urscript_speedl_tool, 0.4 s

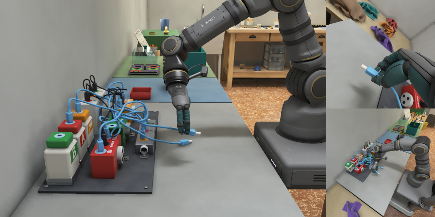R 57 311 729, 12 99 -3, -8 -2 -100, 8, tips 13 27 104, 18 50 105, 3 47 105. Base. Camera 415, 0 33 94, 100 0 0

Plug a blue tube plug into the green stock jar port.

speedl(in_tool([-0.124, 0.090, -0.135, -0.09, -1.19, 0.12]), a=5)
rq_move(255)
set_thumb([0.000, 0.000, 0.000])
set_index([0.000, 0.000, 0.000])
set_middle([0.000, 0.000, 0.000])
set_base([0.000, 0.000, 0.000])
